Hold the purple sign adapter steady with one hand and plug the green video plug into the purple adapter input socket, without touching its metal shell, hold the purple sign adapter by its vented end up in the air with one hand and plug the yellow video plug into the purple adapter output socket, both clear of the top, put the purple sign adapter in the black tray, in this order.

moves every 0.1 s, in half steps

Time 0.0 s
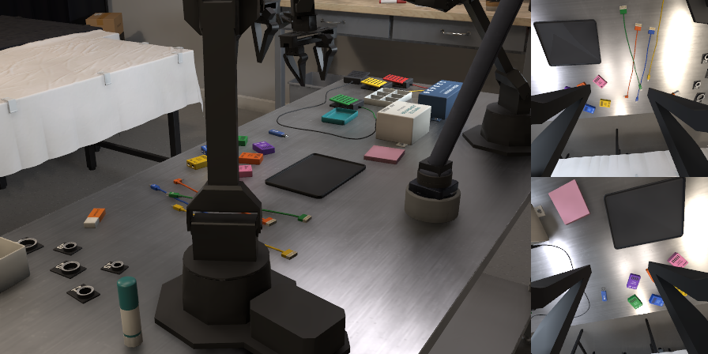C523 R523584590502600500431502428066 L490562541500600498430498428066

R500476500498500506488 L500486500504500500461
R496482500500494504500 L492494498506496504500
R492490500502484502500 L478508497510492508500
R488498501504470498500 L462526496511488516500
R486502503506462496500 L450538496515484521500
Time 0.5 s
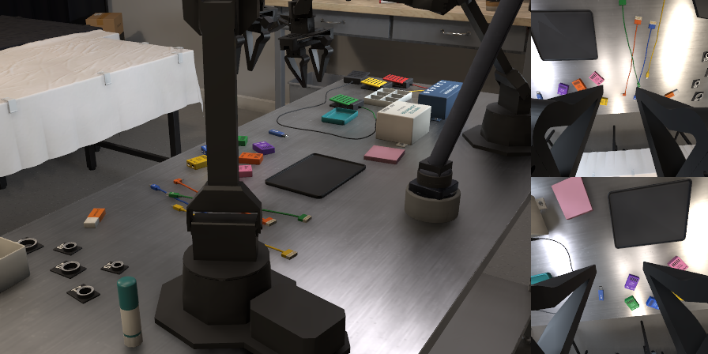C523 R522585591504600502436504423054 L488565541496600499432497426037

R484500503506456496500 L440546495517480527500
R484498501506454496500 L432554497519478529500
R484498501506452494500 L430558497521478531500
R484500501506452494500 L430558499523480531500
R484498503508452494500 L430558497523480531500
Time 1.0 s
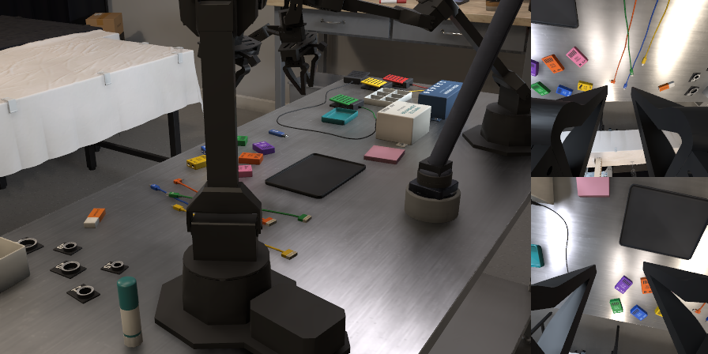C523 R520589592510599509467512406054 L475581541475597507445492417027

R484498503508452496500 L430560497525482531500
R488496505508452496500 L432566497523482531500
R490496506508452496500 L436576499523482531500
R492496506506452494500 L444578500523484531500
R492498506506452494500 L454582502523486529500
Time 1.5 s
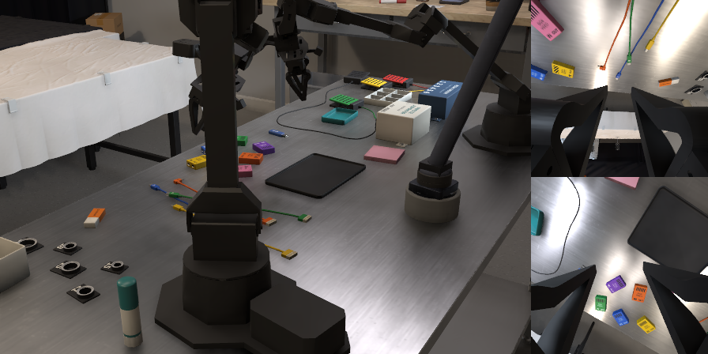C523 R518592594512598518501518402054 L463596540455588514459494409027

R492498506508452496500 L462582502521488529500
R490498506508452496500 L470578505519492527500
R490498506508452496500 L478572505517494523500
R490498506508452494500 L482564505515496519500
R486500505508452494500 L482554505
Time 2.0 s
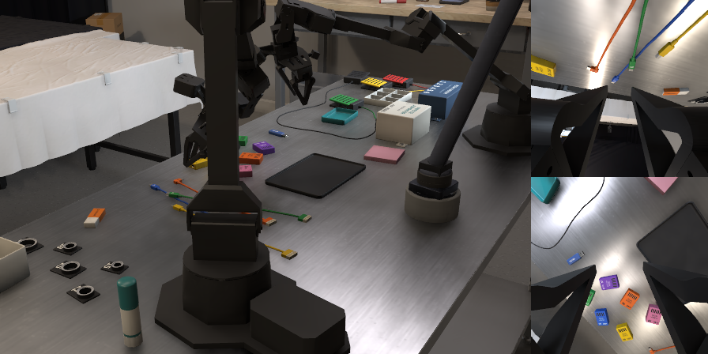C523 R516595596511596527535522409054 L457612540441578519469500405027

R486504505508452494500 L482546503506500508500
R484502505508452496500 L484532503
R482498505506452496500 L486518501
R482494505508450496500
R480492503508452496500
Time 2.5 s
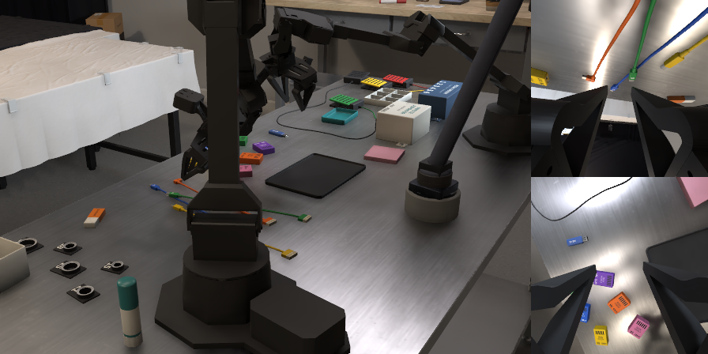C523 R513599598507593535564522427054 L456618540439577520468500405027

R478500503508452494500
R478504501508452494500
R474504501508452494500
R472502501508452494500
R474506501508452492500
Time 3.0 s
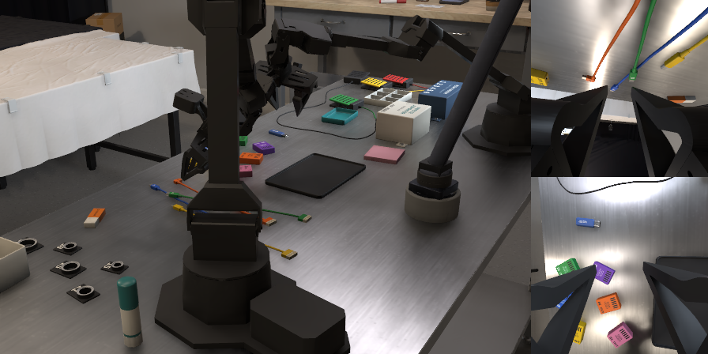C523 R509603599502591542586519453054 L456618540439577521468500405027

R472506499508450494500
R472494499506450496500
R476480499506452498500
R480468499506452500500
R480462501506452502500
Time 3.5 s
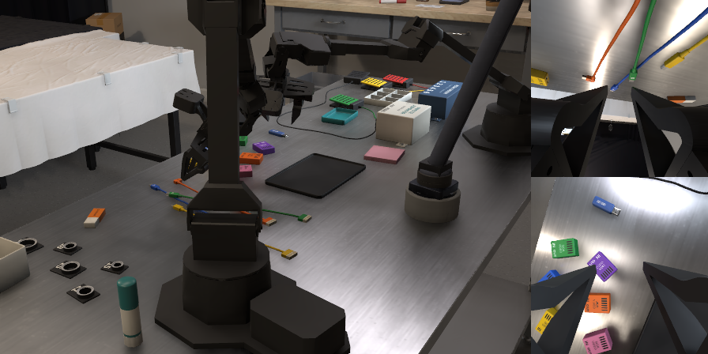C523 R505608600495589545598513485054 L456618540439577521468500405027

R480462501506450502500
R482470501506450502500
R484476501506450500500
R484476501506452500500
R486476503508452500500
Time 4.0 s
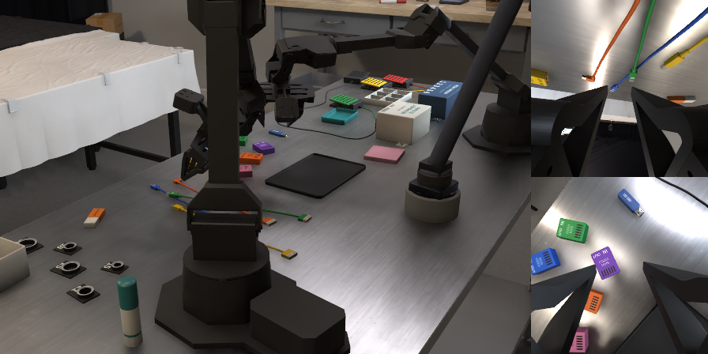C523 R502612600485588546598507519054 L456618540439577520468500405027

R486476509508454500500
R486476509506458500500
R486474509506462500500
R488488509504470500500
R487508511504480500500
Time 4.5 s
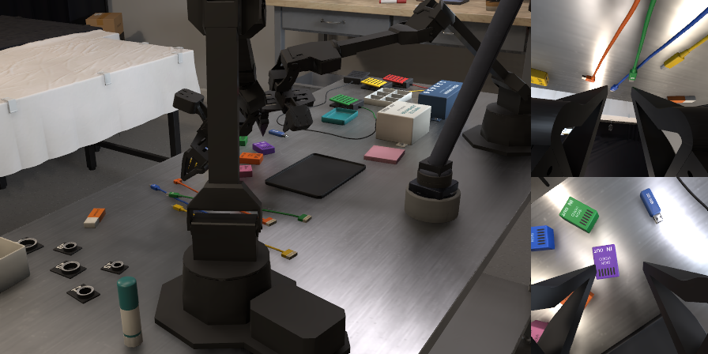C523 R501617601478587545589500545054 L456618540439577520468500405027

R490514510
R490504508
R494500506500498502500
hold
R496488506
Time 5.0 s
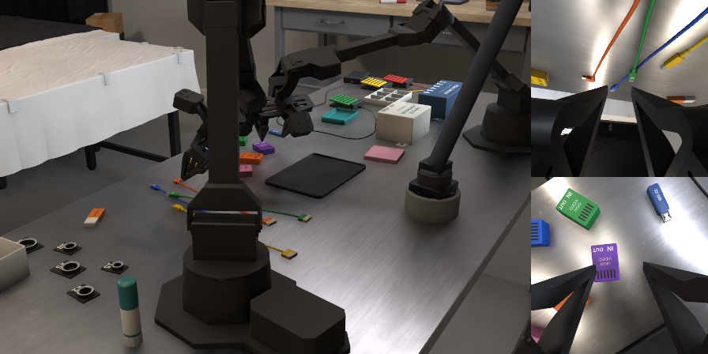C523 R500620602476587544588500548054 L456618540439577520468499405027

hold
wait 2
R485486487506494508500 L484506491500494498500
R473490471509490514500 L477520481500490498500
R469498467509490514500 L471532477498490496500
R471504467 L471536479
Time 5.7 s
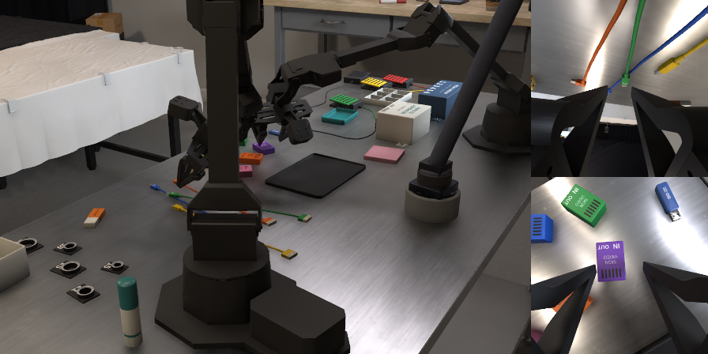C523 R498622599473584547586500551054 L453622537440578517471499404027

R479506487 L476532489
R486506509502500506500 L482526495
R487498517
L492506500
hold
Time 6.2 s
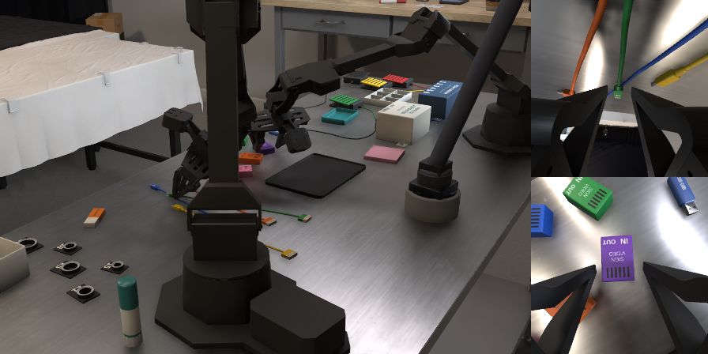C523 R497625599471583547585500552054 L451627536440578517471499404027

hold
hold
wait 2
R494482492 L494492508
R495480482 L493488514502498502500
R495478480
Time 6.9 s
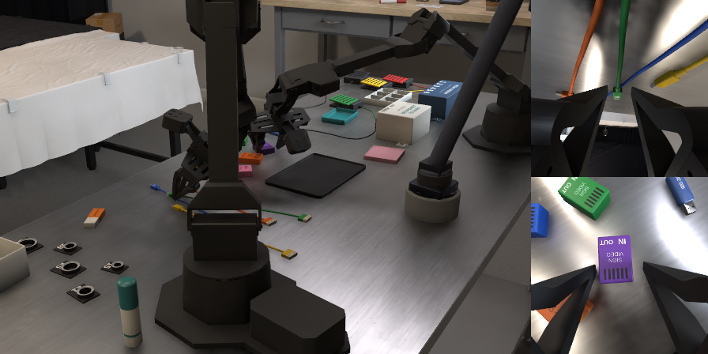C523 R497626599472583548586499551054 L451627536440578516472498404027

hold
L493488512
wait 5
L496490510
L496492508
hold
hold
L498492508
hold
hold
R488476495498502506460 L498492508504500500473
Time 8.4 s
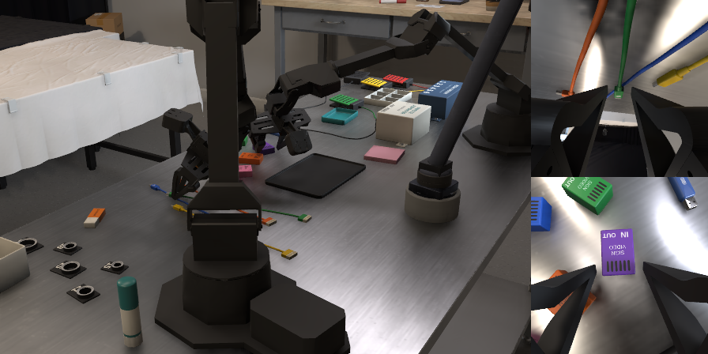C523 R497626597472583548586499552054 L451627537439578516472498404027

R488476495498502506460
R490476496498502506460
R490476496498500506460
R490476496498500506465 L496490506
hold
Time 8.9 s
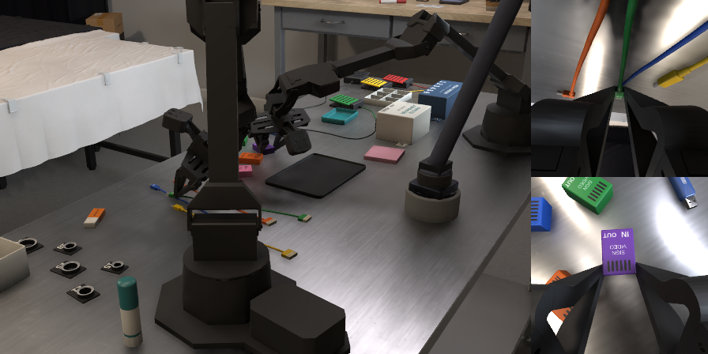C523 R497626597472583548586499551034 L451627537440578516472498404010

R490458500496502508500 L500482506
R492426504493506512500 L504466508504504500500
R494408504485514513500 L508450508506506500500
R494400504475526517500 L510440510
R492402504467534521500 L512442509506508500500
R492412502465540521500 L514450503502512500500
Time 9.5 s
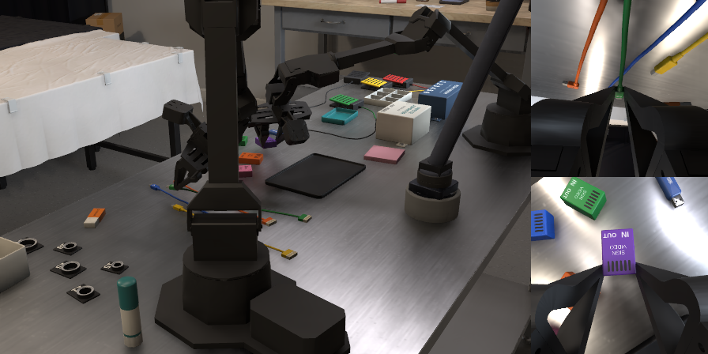C523 R498622597475586545590503544034 L451623537440578517470498405010

R496418500463540518500 L516452503500518500500
R498420498463540516500 L518454501500520498500
R500420496463542516500 L520452499500522498500
R500420496465544517500 L524452501502524498500
R502424496467544515500 L526450501502524498500
